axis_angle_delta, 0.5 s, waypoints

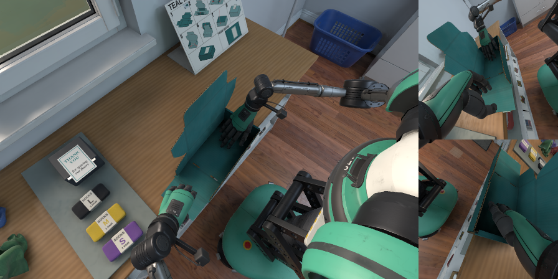R 397 -120 798, -5 -30 -95, 17 94 -30, 32, tips 55 104 74, 27 144 97, 5 158 96, -18 145 97, -40 123 85. L 359 256 881, 5 -12 -99, -35 93 -14, 35, tips 15 -22 125, 21 -71 126, 5 -72 125, -13 -72 121, -28 -74 109. Base. Camera 248 317 1545, 27 -37 -89, -77 -64 3

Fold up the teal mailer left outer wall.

right position: -0.3 -1.0 -2.2; rotation: -0.89 0.46 0.03 1.7; gripper: 2.0; index: 0.0 -0.1 0.1; middle: -0.1 -0.5 0.6; ring: 0.1 -0.1 0.1; little: 0.0 -0.1 0.1
left position: -0.2 2.1 -0.3; rotation: -0.70 0.21 0.68 1.0; gripper: 3.5; thumb: 0.0 0.0 0.0; index: 0.0 0.0 0.0; middle: 0.0 0.0 0.0; ring: 0.0 0.1 0.0; little: 0.0 0.1 0.0
